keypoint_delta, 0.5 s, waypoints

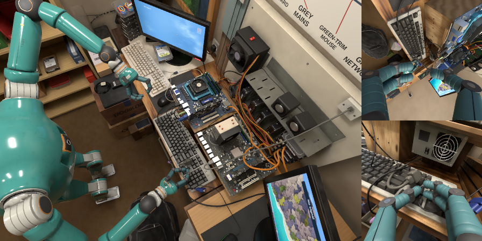R 39 973 169, 71 25 66, 71 -30 -64, 2, tips 0 -9 142, 12 11 144, -12 10 144. L -151 774 480, 63 63 -45, 77 -59 24, 30, tips 0 24 130, 12 -23 131, -12 -23 131. Base. Camera 1776, 2 91 42, 100 -2 0

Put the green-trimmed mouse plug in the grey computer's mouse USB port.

R504510501492504507506498495t500493504i500502503m500505503 L501499500498501499497501500t500500500i500500500m500500500 B500500500
